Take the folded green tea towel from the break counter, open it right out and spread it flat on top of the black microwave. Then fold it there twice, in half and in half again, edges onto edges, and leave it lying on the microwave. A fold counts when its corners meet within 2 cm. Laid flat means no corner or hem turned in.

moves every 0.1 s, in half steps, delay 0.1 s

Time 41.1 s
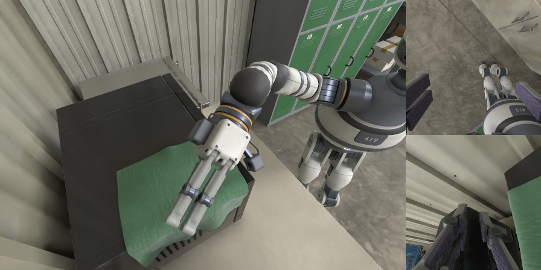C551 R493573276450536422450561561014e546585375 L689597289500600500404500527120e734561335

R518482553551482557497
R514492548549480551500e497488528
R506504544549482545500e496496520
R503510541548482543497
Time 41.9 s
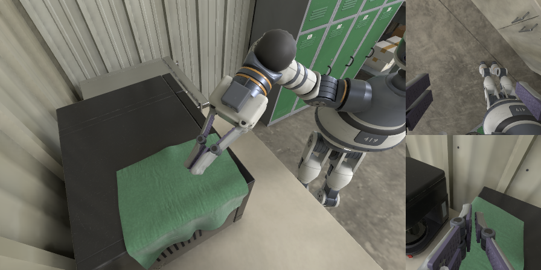C551 R497573295439549437421469552000e545581387 L689596289500600500404500527120e733561335

R502510537548482543500e484522509
R498518532551478540500e487518504
R492528526554474537500e491512505
R490528522556472534500e492512503
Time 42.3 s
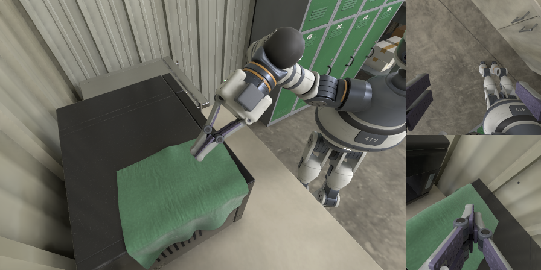C551 R497576302434551444428435525000e543585389 L689597289500600500404500527120e733561335

R489528525556472534500e492510503
R489530523556472536500e494508508
R490528522553472533500e491514505
R496516514534484520500e494512502
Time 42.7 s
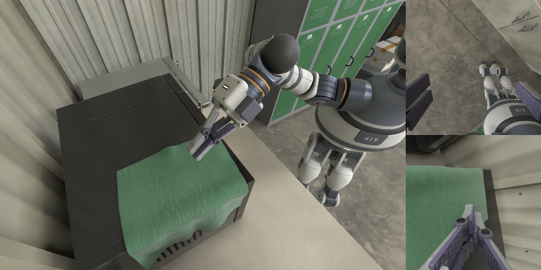C551 R495582307431555452447417481000e541588391 L689597289500600500404500527120e733561335

Re497508497 L501500502
hold
hold
R480516496503498495500
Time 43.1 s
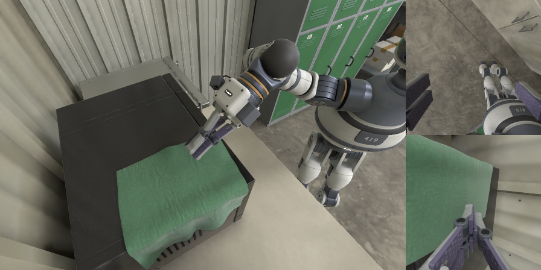C551 R495583308430555454453417470000e540589390 L689596289500600500404500527120e734561335

R464528493504498492500
R457534491504498492500
R461534492504498494500
R476530497503498497500
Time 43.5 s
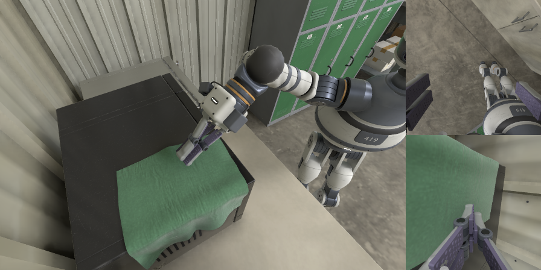C551 R488589307434560455450420467000e540590388 L689597289500600500404500527120e734561335

R490526501
R487516519500502500500
R474506536500506500500
R467504547500508500500
